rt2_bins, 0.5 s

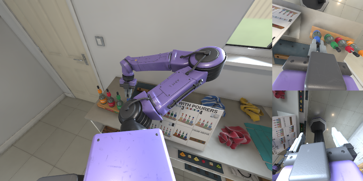R 483 -73 433, 0 0 -100, 0 -100 0, 94. L 40 486 243, -7 -19 -98, -94 34 0, 13. Base. Head 85 46. Camera 57 80 703, 6 70 -72, 100 -9 0

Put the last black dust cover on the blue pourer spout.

0 128 128 128 128 128 128 0 128 128 122 128 128 128 255 128 128 128 128 128
